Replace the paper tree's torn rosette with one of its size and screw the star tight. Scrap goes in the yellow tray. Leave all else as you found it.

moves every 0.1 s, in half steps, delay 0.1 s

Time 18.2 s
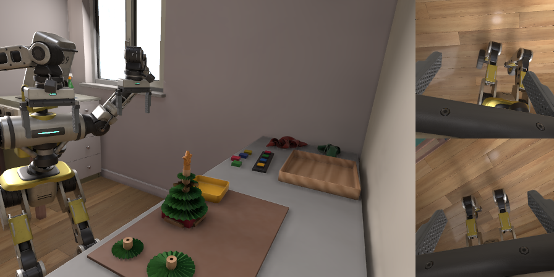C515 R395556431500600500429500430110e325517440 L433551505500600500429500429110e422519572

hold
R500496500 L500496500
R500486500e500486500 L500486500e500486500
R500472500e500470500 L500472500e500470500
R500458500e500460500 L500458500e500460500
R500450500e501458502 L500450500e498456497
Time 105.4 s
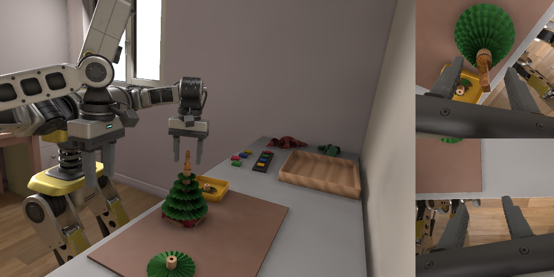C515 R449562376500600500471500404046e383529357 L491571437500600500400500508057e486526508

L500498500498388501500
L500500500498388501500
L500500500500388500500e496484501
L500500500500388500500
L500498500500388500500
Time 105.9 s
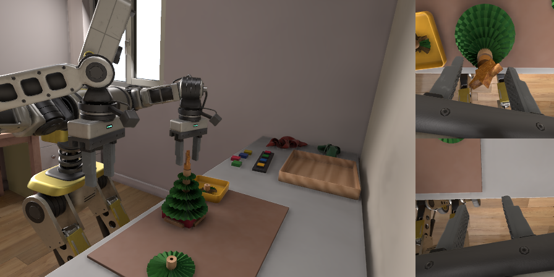C515 R449562376500600500471500404046e383529357 L490571436501600500451500413057e485522508

L500500500500388500500
L502500499500388500500e496486501
L500500500498388501500
L500500500498388501500
L500500500500388500500e494486499
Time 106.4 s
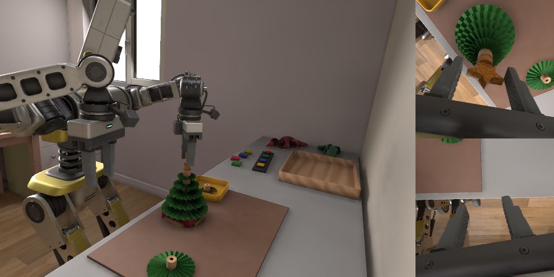C515 R449562376500600500471500404046e383529357 L491571436500600500550500413057e484520509

L500500500500388500500
L500500500500398500500
L500500500500416500500e494488499
L500500500500444500500
L500500500500474500500
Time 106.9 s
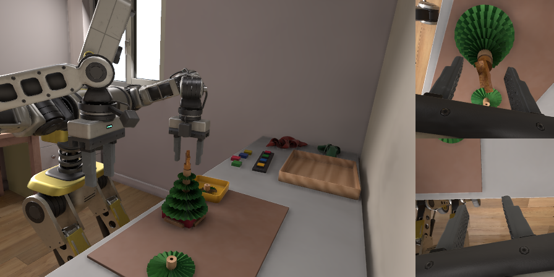C515 R449562376500600500471500404046e383529357 L491571436500600500597500477057e483516508

L500500500
hold
L500500500500500500460
L500500500500500500460
L500500500500500500461
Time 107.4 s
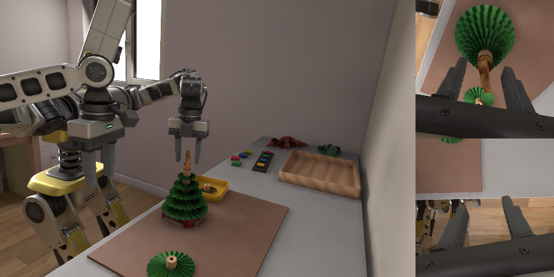C515 R449562376500600500471500404046e383529357 L491571436500600500598500481031e483516508

hold
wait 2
L500500500500500500497
L500500500500500500506
hold
hold
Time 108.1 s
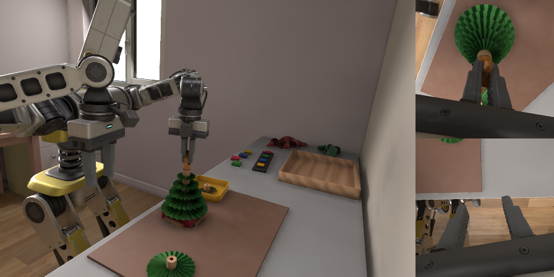C515 R449562376500600500471500404046e383529357 L491571436500600500598500481009e483516508

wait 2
L500500500500528500500
L500500500500558500500
L500500500500584500500e503506500
L500500500500602500500
L500500500500610500500
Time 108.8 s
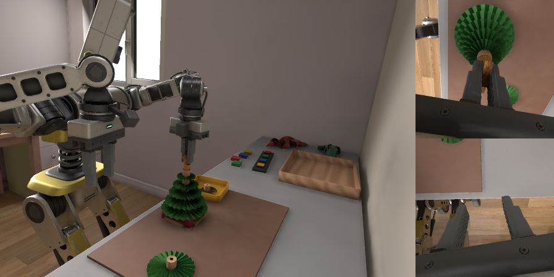C515 R449562376500600500471500404046e383529357 L491571436500600500572500430009e484518508

L500500500500612500500
L500500500500612500500e503510498
L500500500500612500500
L500500500500612500500
L500500500500612500500
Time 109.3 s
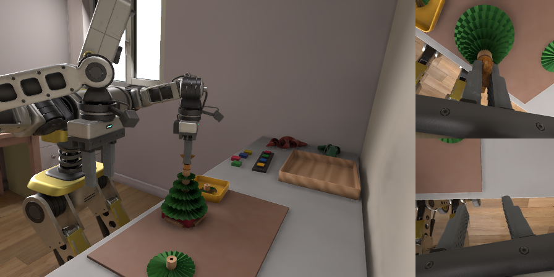C515 R449562376500600500471500404046e383529357 L491571436500600500477500403009e485522508

L500500500500612500500e502506499
L500500500500612500500
L500500500500612500500
L500500500500612500500
L500500500500612500500e501506502
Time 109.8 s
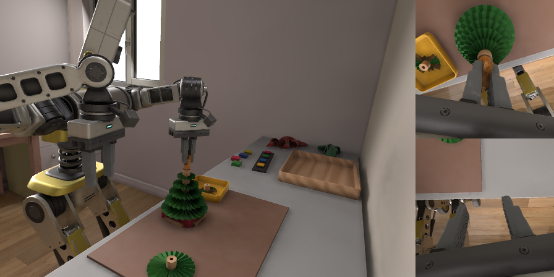C515 R449562376500600500471500404046e383529357 L491571436500600500405500470009e486525508

L498500501500612500500
L498500501500612500500
L501500502500612500500e501506502
L501500502500612500500
L500500500500612500500
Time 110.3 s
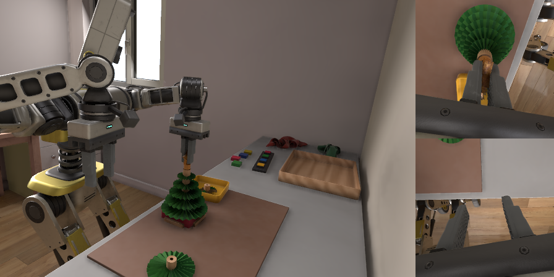C515 R449562376500600500471500404046e383529357 L491571436500600500425500567009e486527508

L500500500502612499500
L500500500502612499500e499502498
L500500500500612500500
L501500502500612500500
L500500500500612500500e500502500
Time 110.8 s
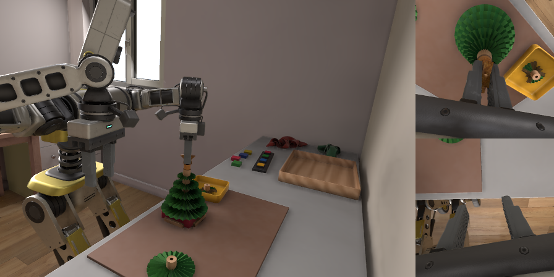C515 R449562376500600500471500404046e383529357 L491571436500600500509500600009e486529507

L500500500500612500500
L500500500500612500500
L500500500500610500500
L500500500500594500500e500500500
L500500500500572500500
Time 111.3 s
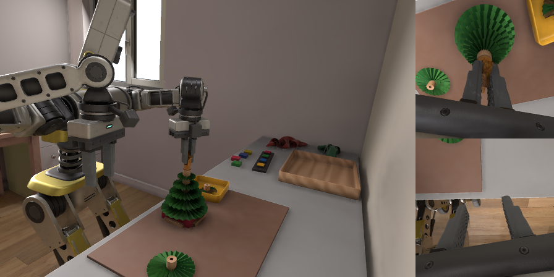C515 R449562376500600500471500404046e383529357 L491571436500600500589500545009e486530507

L500500500500542500500
hold
hold
hold
L500500500500500500540
L500500500500500500540
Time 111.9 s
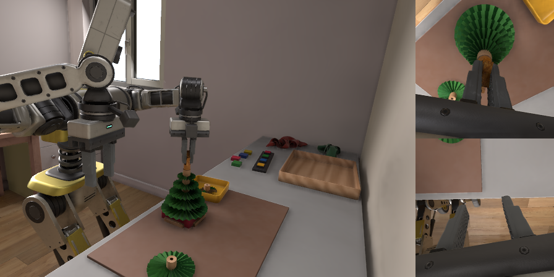C515 R449562376500600500471500404046e383529357 L491571436500600500598500521009e486530507

L500500500500500500539
hold
hold
hold
L500500500500484500500
